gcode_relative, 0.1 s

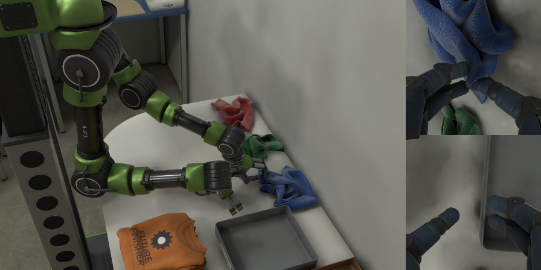R 419 -275 102, 38 0 -93, 16 -99 7, 30, tips 0 -24 146, 12 23 146, -12 23 146. L 590 -133 34, 77 0 -64, -64 9 -76, 3, tips 0 8 142, 12 -12 145, -12 -11 145. Base. Camera 61 -1103 1152, 23 72 -65, 95 -30 0

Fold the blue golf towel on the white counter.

T1 G91 G1 X0.0 Y0.0 Z0.0 A0.0 B0.0 C0.0 S30.5
T2 G91 G1 X0.0 Y0.0 Z0.0 A0.0 B0.0 C0.0 S0.0
T2 M100 (thumb) 0.0 -4.5 -1.8
T2 M100 (index) 0.0 3.6 -0.5
T2 M100 (middle) 0.0 3.1 -1.0
